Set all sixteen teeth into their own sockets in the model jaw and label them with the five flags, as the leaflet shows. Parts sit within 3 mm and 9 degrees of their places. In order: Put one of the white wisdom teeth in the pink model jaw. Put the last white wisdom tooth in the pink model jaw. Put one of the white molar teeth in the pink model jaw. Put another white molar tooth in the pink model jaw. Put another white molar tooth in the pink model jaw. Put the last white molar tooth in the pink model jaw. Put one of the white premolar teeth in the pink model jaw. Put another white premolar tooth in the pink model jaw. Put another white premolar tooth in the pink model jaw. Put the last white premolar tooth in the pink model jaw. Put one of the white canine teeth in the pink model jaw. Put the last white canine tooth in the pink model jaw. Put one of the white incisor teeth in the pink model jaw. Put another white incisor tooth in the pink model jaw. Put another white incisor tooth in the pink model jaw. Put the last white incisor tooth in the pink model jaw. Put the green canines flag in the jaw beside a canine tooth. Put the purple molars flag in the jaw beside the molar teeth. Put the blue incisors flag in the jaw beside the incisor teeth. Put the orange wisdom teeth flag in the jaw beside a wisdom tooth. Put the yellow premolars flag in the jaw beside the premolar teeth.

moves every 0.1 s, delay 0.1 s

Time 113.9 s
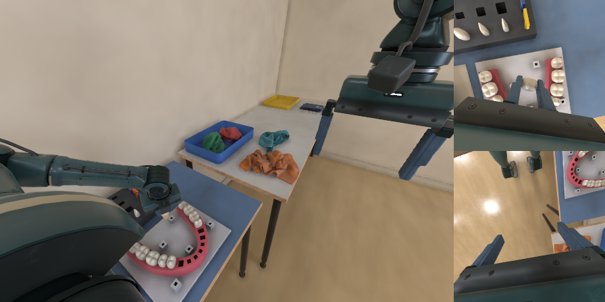C533 R554543306501600500418501558110e593501243 L445628349481594529585500553029e390545305

L553501488499507499500
L551501489500506499500
L545502490500506500500e534514529
L536503492500505500500e531510523
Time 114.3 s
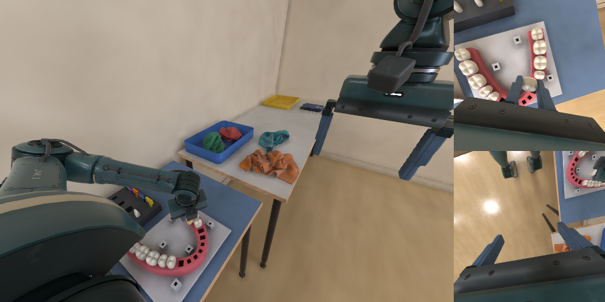C533 R554543306501600500418501558110e593501243 L468628344485594530590500545029e403553320

L522504496
L509505498
L502504499
L501502500
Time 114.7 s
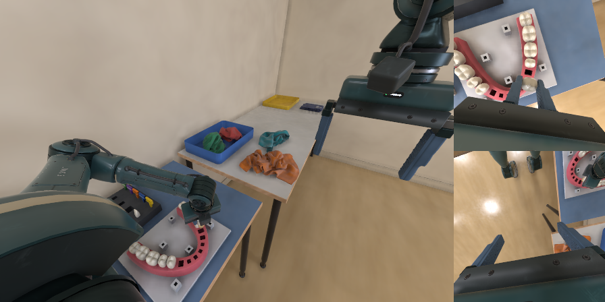C533 R554544306501600500418501558110e593502243 L476630342486594531591500542029e412556326

hold
hold
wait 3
L497502506
L495505511
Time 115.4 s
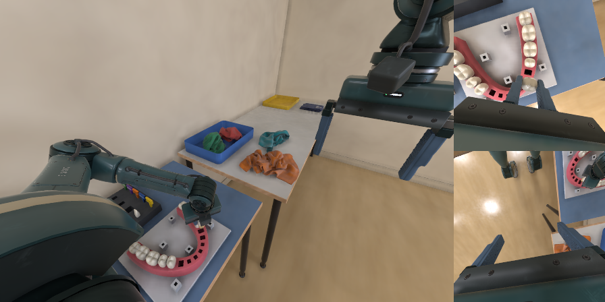C533 R554544306501600500418501558110e593502243 L476630342486594531591500542029e412557327

L495508510
L497511506
L498516503
L500521500
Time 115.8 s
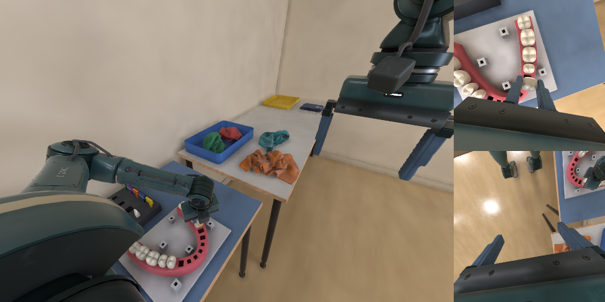C533 R554544306501600500418501558110e593502243 L474634346486594531591500542029e412557326

L500521500
L500518500
L500516500
L500515499
